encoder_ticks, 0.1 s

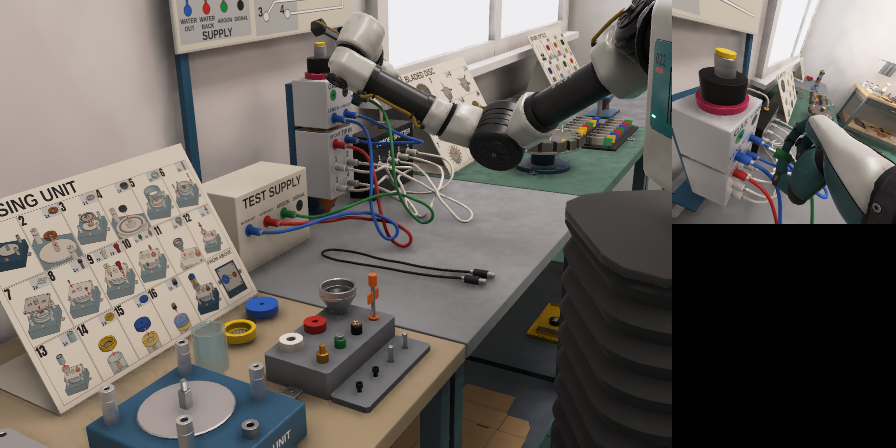R joints 39 39 81 -23 -109 93, 443 -639 278, 20 -36 -91, -49 -84 22, 3, tips 19 34 106, 19 57 108, 7 46 61, -10 43 55, -22 43 50. Torso joints 335. Base. Camera 429 850 548, 5 -94 -34, -100 -4 -4
2494,2497,2965,1790,811,3101,3,19,34,106,19,57,108,7,46,61,-10,43,55,-22,43,50,335,0,0,2048

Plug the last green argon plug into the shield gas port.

2494,2496,2965,1790,811,3100,0,20,43,102,21,47,102,7,46,62,-10,44,56,-22,43,50,335,0,0,2048
